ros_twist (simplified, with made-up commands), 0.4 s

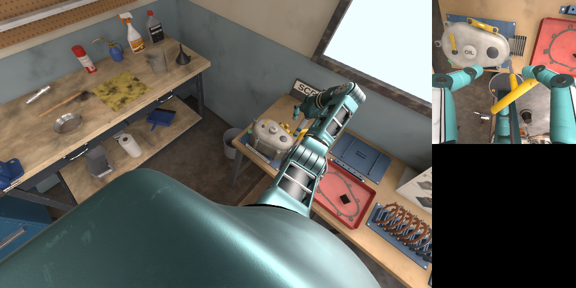R 659 122 283, 1 0 -100, -39 -92 0, 79, tips 0 -47 152, 36 21 152, -47 27 153. Base. Camera 79 50 888, 36 37 -86, 72 -69 0

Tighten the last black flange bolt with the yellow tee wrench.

twist: {linear: {x: 0.012, y: -0.008, z: -0.001}, angular: {x: 0.00, y: 0.01, z: -0.60}}
gripper: {position: 0.064}
thumb: {thumb_x: 0.000, thumb_y: 0.000, thumb_z: 0.000}
index: {index_x: 0.009, index_y: 0.006, index_z: -0.001}
middle: {middle_x: 0.012, middle_y: -0.008, middle_z: -0.004}
cmd_vel: {linear: {x: 0.000, y: 0.000}, angular: {z: 0.000}}
